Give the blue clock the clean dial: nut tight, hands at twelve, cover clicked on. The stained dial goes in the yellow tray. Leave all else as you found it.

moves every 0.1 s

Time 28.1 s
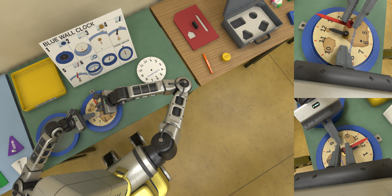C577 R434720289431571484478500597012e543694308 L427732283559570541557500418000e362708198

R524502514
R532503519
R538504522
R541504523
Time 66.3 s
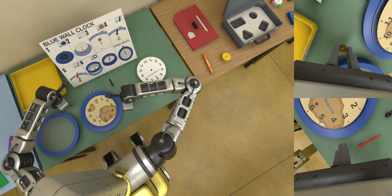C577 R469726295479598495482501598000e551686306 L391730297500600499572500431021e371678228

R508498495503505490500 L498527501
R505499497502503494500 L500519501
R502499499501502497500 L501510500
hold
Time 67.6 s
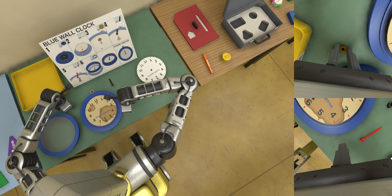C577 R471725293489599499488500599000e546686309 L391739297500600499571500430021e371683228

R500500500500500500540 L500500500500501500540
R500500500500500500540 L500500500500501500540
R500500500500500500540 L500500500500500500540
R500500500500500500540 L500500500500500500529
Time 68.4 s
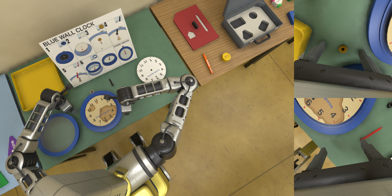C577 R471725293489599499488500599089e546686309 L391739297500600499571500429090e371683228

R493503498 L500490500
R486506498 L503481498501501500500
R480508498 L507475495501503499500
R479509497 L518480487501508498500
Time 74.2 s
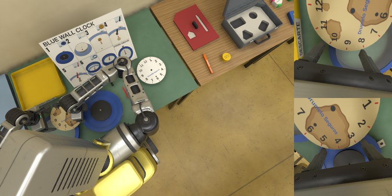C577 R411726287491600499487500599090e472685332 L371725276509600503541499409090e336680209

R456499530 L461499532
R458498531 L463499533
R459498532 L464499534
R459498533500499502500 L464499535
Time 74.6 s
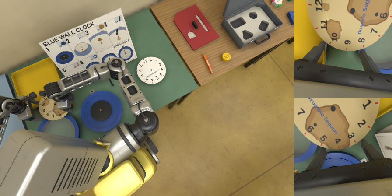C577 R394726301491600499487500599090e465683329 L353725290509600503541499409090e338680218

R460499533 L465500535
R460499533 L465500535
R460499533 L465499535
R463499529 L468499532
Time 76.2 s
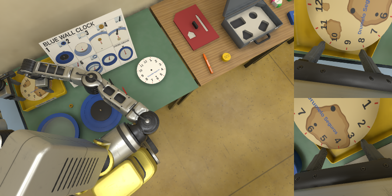C577 R366727327490600499486500599090e442675310 L326726316509600503542499409090e354675249

R497514499 L503514502
R497518499 L502518502
R498520499 L503521501
R498519499 L503519501
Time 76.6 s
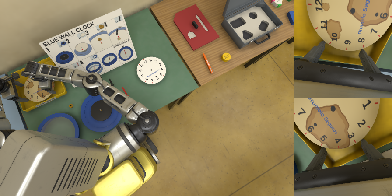C577 R366735327491600499486500599090e441679309 L326734316509600503542499409090e354678250

R498514499 L503514501
R499506499 L502506501
R501499500 L500500500
R502490500 L499490500
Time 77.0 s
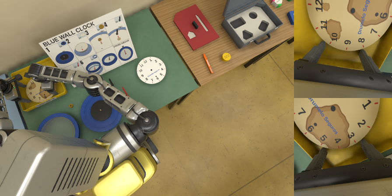C577 R366738327490599499486500599089e442681309 L326738316509599504541499409090e355680250

R501479501 L499479500
R500475500 L499475500
R500477499 L500477500
R501483500 L500483500
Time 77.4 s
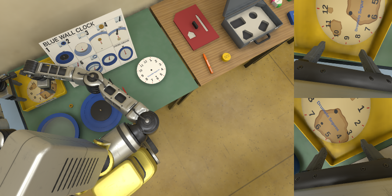C577 R367729327490599499486500599089e443677311 L325728316510599504541499409090e354675250

R500488501 L500489500
R500494500 L500494500
hold
hold
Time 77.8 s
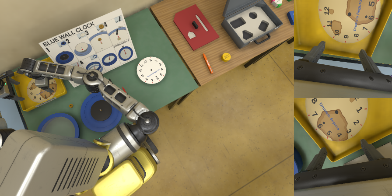C577 R367725327490599499486500599089e443675311 L325725316510599504541499409090e354674250

R500499501 L500499500
R500495500 L500495500
R501489499 L501489499
R507483494 L508484494
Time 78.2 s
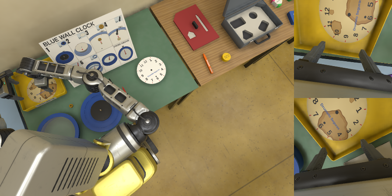C577 R367723327490599499486500599089e443674312 L326722316510599504541499409090e354672250

R515482488 L515482487
R523488481 L523488480
R529496476 L529496476
R531501475 L530500475
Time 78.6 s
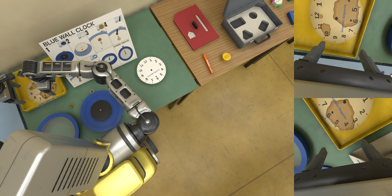C577 R376717319489599499486499599089e453674322 L335717308509600504541500409090e344674236

R529501477e521511516 L528501477
R521501483 L521500483
R513501490 L513501489
R506501495 L506501495
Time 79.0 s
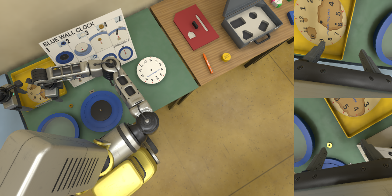C577 R385718312489599499486499599089e461677327 L343717300509600504541500409090e340675227

hold
hold
hold
R500500500 B495500500
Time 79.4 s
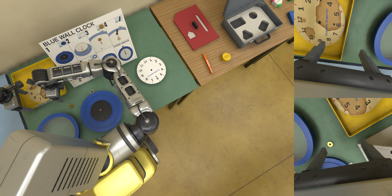C577 R386718311490599499486500599089e461677327 L344717299510599504541499409090e340675226

B483500500
B468500500
B456500500
B451500500
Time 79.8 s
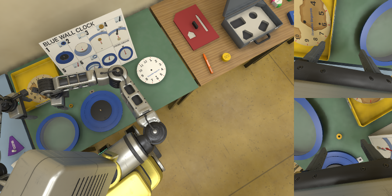C577 R395718299490599498486500599089e468677317 L353717287510599504541499409090e347675216

B455500500
B465500499
B481500499
B495500497
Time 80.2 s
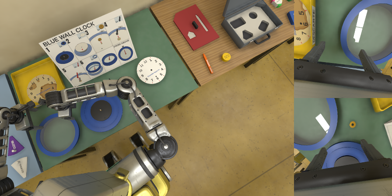C577 R403717288489599499486500599089e477677304 L361717276510599504541500409090e356675203

B502500487
B502500472
L502500501 B500500458
R501500501 B500500447
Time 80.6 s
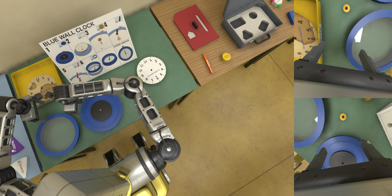C577 R411718296490599500496500600089e485677304 L369717288510599503532499405090e357675214

R501500501 L501500501 B500500438
B499500432
B499500429
B500500429
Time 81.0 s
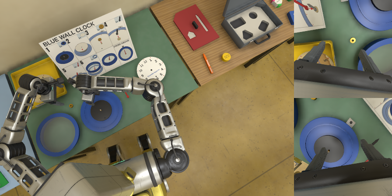C577 R433718308490599502517500598089e507677301 L390717309510599500511499401090e362675238

R500500500 B500500433
B500500440
B500500450
B500500462
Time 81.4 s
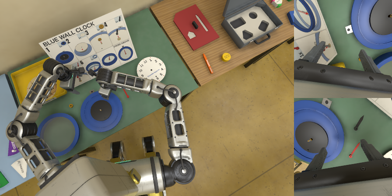C577 R451718314490599503533500594089e525677294 L409717322510599499495499400090e372675259

R499500500 L499500500 B500500475
B500500489
R498500499 L498500499
hold
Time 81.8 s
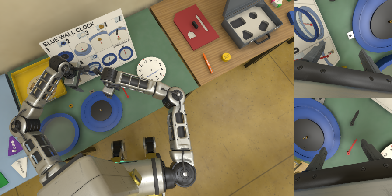C577 R456718314490599504537500593089e529677292 L414717325510599498491499400090e374675264

R500500500
hold
hold
hold
R507501502500499500500 L506501500500499500500
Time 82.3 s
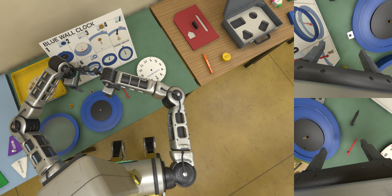C577 R456718315490599504537500593089e529677292 L414717325510599498490499400090e374675264

R515503504500497500500 L514503500500497500500
R527505507500494500500 L527505500500495500500
R538507511500492500500 L536507499500492500500
R545508513500491500500 L542508499500491500500
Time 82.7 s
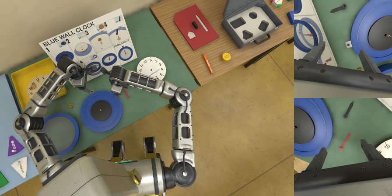C577 R465719317490599504531500595089e540679291 L423719325511599499497499400090e378677267

R546508513500491500500 L545508499500491500500
R546508515500491500500 L546507501500490500500
R546507517499490500500 L545507503500490500500
R544506520499490499500 L544506505500490500500
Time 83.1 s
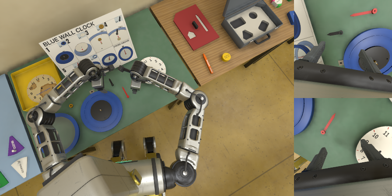C577 R488723324489599501515500599089e556681288 L445723325510599501513499401090e389678273

R543505523500490499500 L544505507500490500500
R542504526500490500500 L543504511501490500500
R541502529500490500500 L542503514501490500500
R538501531501490500500 L541501517500490500500
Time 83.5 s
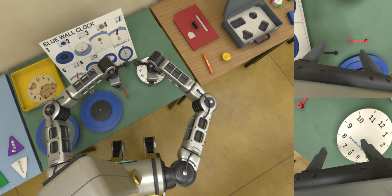C577 R507725335489599499500501600089e564681285 L464725329510599502529499404090e406678279

R537501533501490500500 L540500519500490500500
R536501535500490500500 L540501519501490500500
R533502534500490499500 L538502519501491500500
R526510526501492499500 L530509516501493499500
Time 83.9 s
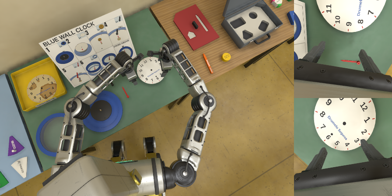C577 R523726349489599498484501599089e561678286 L482725337509600503543499410090e430676281

R517517517501495499500 L520517510501495499500
R508517509 L509518506
R502512503 L502513503
R500507501 L500506501
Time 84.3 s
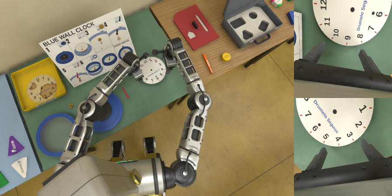C577 R528732354490599498480500598089e558680287 L488732339510599504547499412090e439678279

L500502500
hold
hold
hold
hold
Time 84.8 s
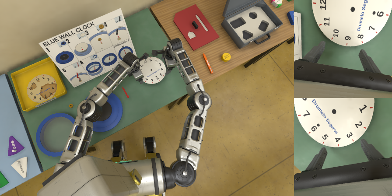C577 R528733354490599498480500598089e557680287 L488732339510599505547500412090e439678279

R504504500 L500504500
R506508500 L501508500500501501500
R504510500 L502510501
R499510499 L503509501
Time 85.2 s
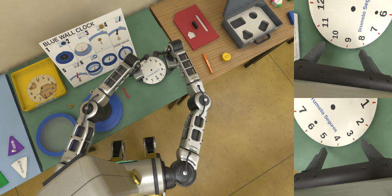C577 R530736354490599498480500598089e558681287 L488736340509600504546500411090e441679278

R496506498 L504506502
R495501499 L505502502
R497496500500500501500 L504496501
R497492499 L502491501
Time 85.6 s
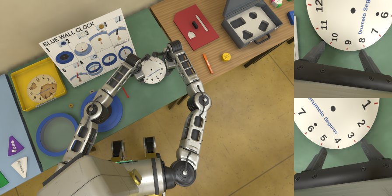C577 R529737354490599498480500598090e558682287 L489736340508600504546500411090e446679277

R497485499 L502485501
R497481499 L502480501
R497480499 L503480500
R497482499 L503481500
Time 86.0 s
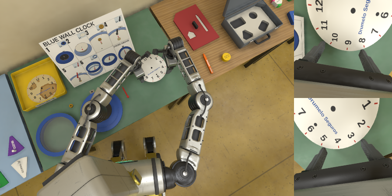C577 R529729354490599498481500598090e558679287 L489728340508600504546500411090e445675278

R497487499 L502486500
R497491499 L502491500
hold
hold
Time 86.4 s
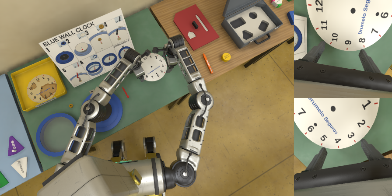C577 R529726354490599498480500598090e558677287 L489725340508600504546500411090e445673278

hold
R497494499 L502494501
R497488499 L502488501
R497479499 L502478500
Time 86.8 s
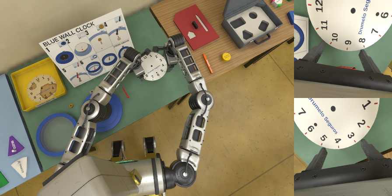C577 R529723354490599498481500598090e558676287 L489723340508600504546500411090e445672278

R497471497 L502471499
R496472490 L501472492
R495477483 L500476485
R493484476 L498484478
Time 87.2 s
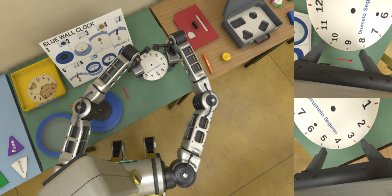C577 R528712350490600498481500598090e562672286 L488712337508600504546500411090e439667279

R491492470 L497492472
R492498472 L497498474
R493500481 L498499482
R495500489 L499500490
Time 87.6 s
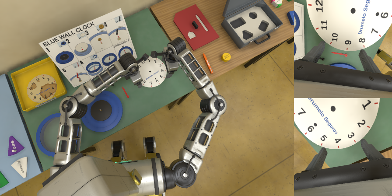C577 R526711340490600499481499598090e570673282 L486710326508600505546500411090e425669281

L501500496
hold
hold
B500500501
B500500509
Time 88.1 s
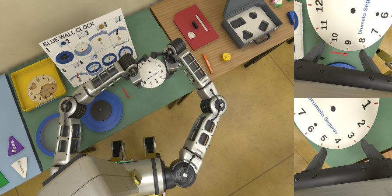C577 R525711339490599498480500598090e570673282 L486710326508600504546500411090e424669281

B500500522
R496499499 L500499500 B500500537
B500500549
R496499499 B500500559
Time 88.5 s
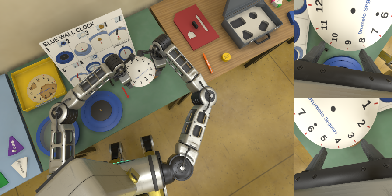C577 R507711344490599497468500595090e561673291 L470710325508600505557500418090e416669275

R497500499500499500500 L501499501 B500500566
B500500570
R497499498 B500500571
L501499500 B500500568
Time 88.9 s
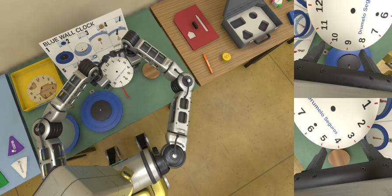C577 R475711347492600495449500586090e539673306 L443710321506600507573500432090e401669260

B500500561
B500500552
B500500541
L502500502 B500500528
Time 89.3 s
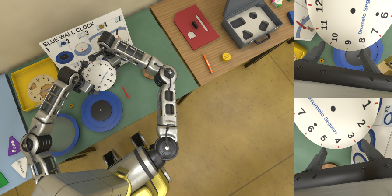C577 R453711345493600494436500577090e521673315 L425710314505600508583500444090e392669247

R500499498 L503500502 B500500514
hold
R500500498 L503499502
hold
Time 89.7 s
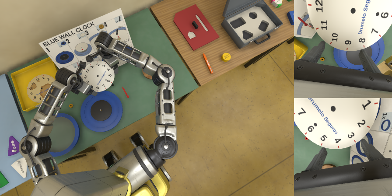C577 R452711345493600494435500576090e519673316 L424710313505600508583500445090e392669245

hold
R499501492499501501500 L500500497501502499500
R500503483499504501500 L498503491501504499500
R502507471499507501500 L496507483501508500500
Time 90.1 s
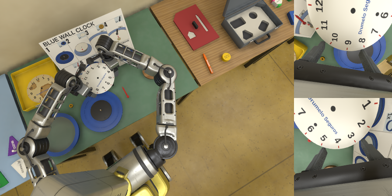C577 R453712340492600494439500580090e521674316 L423711310506600508581500441090e389670243

R503510461499511501500 L494510477501512500500
R504512454499513500500 L494512473500514499500
R504513450499514500500 L494512470500515499500
R504513448499515501500 L494512470501516499500
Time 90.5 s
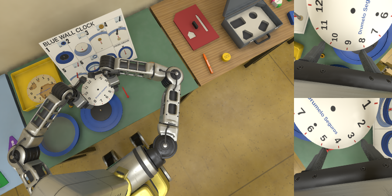C577 R455717321491600497458499591090e529678315 L419717298507600506566500425090e378674236

R503513448499515501500 L495513470501516499500
R502513448498515501500 L496513471500516499500
R502514449498514501500 L496513472500515499500
R501514454498513501500 L497514475500514499500
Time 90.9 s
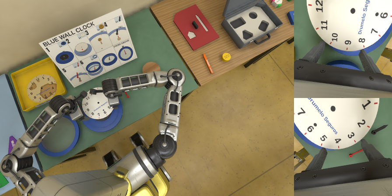C577 R456723299490599499480499598090e532681314 L416723285509599504547500412090e369679227

R500514461498510500500 L498515479500512500500
R499512477499505500500 L500512488500507500500
R499508491499501501500 L502508496
R498504497 L502504499
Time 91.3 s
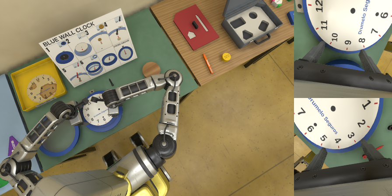C577 R456728292490599499489499599090e530684314 L415727281509600503539499408090e367682223

hold
hold
hold
R500504499499500501500 L504504501501501499500
R501508498 L504508501
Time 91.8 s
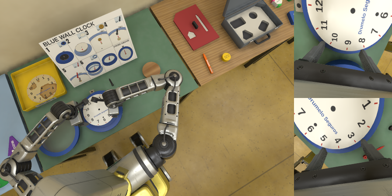C577 R456729291490599499489500599090e530685314 L415728281509600503539500408090e366682223

R500510498 L504510501
R499510499 L503511501
R499509499 L502509501
R498507499 L502506500
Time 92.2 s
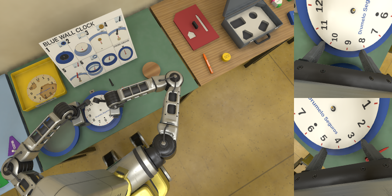C577 R457733291490599499489500599090e531687313 L416733281509600503538499408090e367684223

R498505499 L502505500
R499504499 L502505500
R501503500 L500503500
R503500500 L497499499
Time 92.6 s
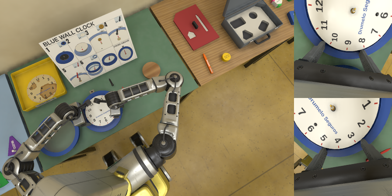C577 R457735291489599499489500599090e532688313 L416735281509599504538500408090e367685222

R504494500500500500500 L496493498
R503488501 L496488499
R502487501 L498487500
R501490501 L500490500
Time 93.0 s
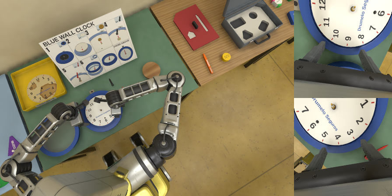C577 R458731292489599499489500599089e533686313 L414731281510599504538500408090e366683222

R500494500 L500495500
hold
hold
hold
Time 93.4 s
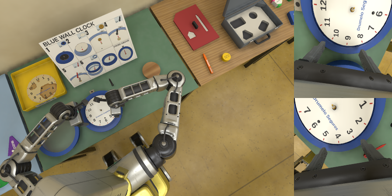C577 R458730292489599499489500599089e533685313 L414729281510599504538500408090e366683222

R500501501499498502460 L495500503500498501460
R500501503498497505460 L489500507499495501460
R500501505497495509460 L480500513498491502460
R499501507496492512460 L472500518498488503479
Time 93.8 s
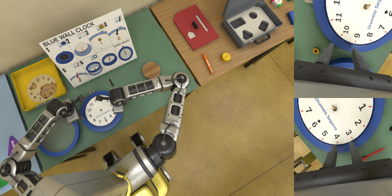C577 R458730293480598494482502598017e538686312 L408729285507600503547499412037e366682222

R499501509495491514468 L467500522498486503500
R499501510495491515500 L465501523498484504500
R499500509495491516500 L466503522498485504500
R500500509495491516500 L470505518498487503500
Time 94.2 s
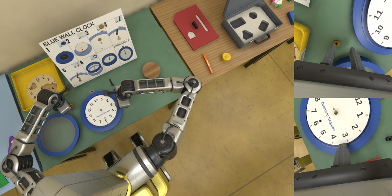C577 R458730297459590483468503595000e551686306 L393730295502600500566499425036e369680226

R500500509495490515500 L482508511499491502500
R500500508494490515500 L494510504500496502500
R500500508494491515500 L500507500
R500500508495492513500
